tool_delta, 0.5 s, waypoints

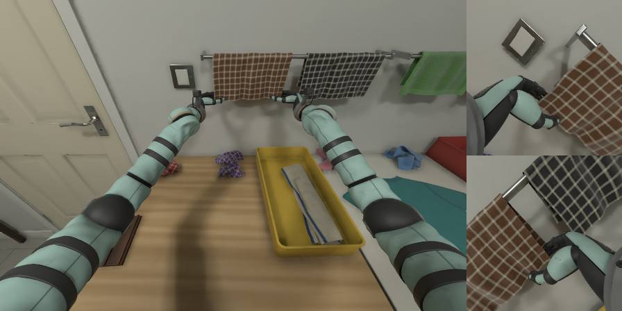R 161 215 629, -82 0 57, 57 1 82, 41, tips 13 12 104, 18 66 106, 4 66 105. L -54 220 625, 82 0 57, 57 0 -82, 40, tips 13 -13 105, 18 -66 106, 3 -66 106. Base. Head 0 30. Camera 561, 0 62 78, 100 0 0

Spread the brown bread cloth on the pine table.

R504500500500500500499t500500500i500500500m500501500 L503500500500500500499t500500500i500499500m500499500 B500500500
